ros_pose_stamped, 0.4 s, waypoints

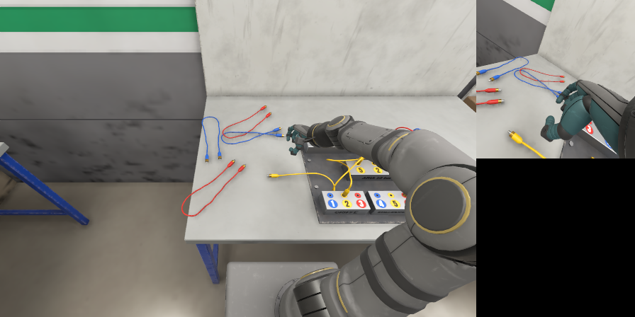R 498 -4 141, 5 33 -94, 100 6 7, 18, tips 14 18 90, 14 61 91, 5 37 62. Base. Head 0 50. Camera 16 159 651, 64 0 -77, 0 -100 0
pose: {position: {x: 0.4978, y: -0.0044, z: 0.1405}, orientation: {x: -0.671, y: -0.722, z: -0.139, w: 0.098}}
gripper: {position: 0.0181}
thumb: {thumb_x: 0.0139, thumb_y: 0.0183, thumb_z: 0.0903}
index: {index_x: 0.0139, index_y: 0.0611, index_z: 0.0913}
middle: {middle_x: 0.0052, middle_y: 0.0368, middle_z: 0.0625}
base: {forward: 0.0000, left: 0.0000, turn_left: 0.000}
head: {pan: 0.001, tilt: 0.873}

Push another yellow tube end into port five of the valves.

pose: {position: {x: 0.4829, y: -0.0030, z: 0.0352}, orientation: {x: -0.632, y: -0.691, z: -0.236, w: 0.259}}
gripper: {position: 0.0179}
thumb: {thumb_x: 0.0138, thumb_y: 0.0176, thumb_z: 0.0904}
index: {index_x: 0.0137, index_y: 0.0615, index_z: 0.0912}
middle: {middle_x: 0.0052, middle_y: 0.0368, middle_z: 0.0624}
base: {forward: 0.0001, left: -0.0001, turn_left: 0.000}
